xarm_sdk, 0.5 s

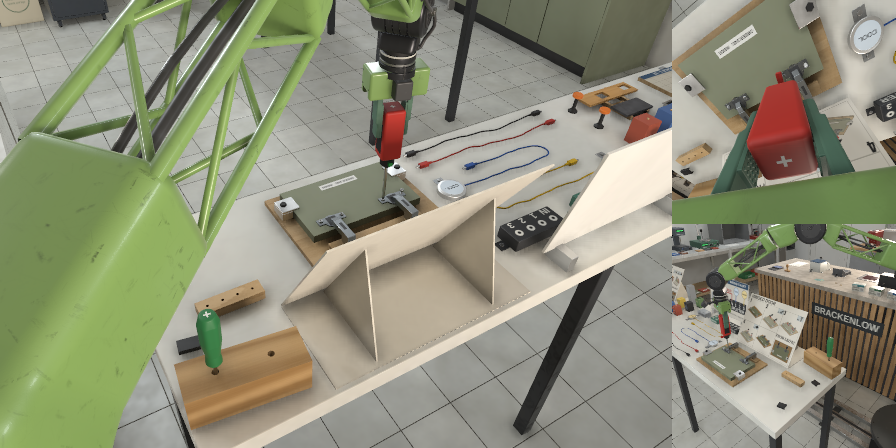R 1093 -235 196, 0 -1 -100, 40 -92 0, 41. Base. Camera 154 -231 776, 75 7 -66, 13 -99 3
arm.set_servo_cartesian([1092.6, -235.0, 195.7, 179.7, 0.2, 23.4])
arm.set_gripper_position(339)
base.move(0.0, 0.0, 0.0)

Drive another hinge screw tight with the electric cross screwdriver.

arm.set_servo_cartesian([1092.6, -235.0, 194.2, 179.8, 0.3, 22.7])
arm.set_gripper_position(242)
base.move(-0.1, 0.1, 0.0)
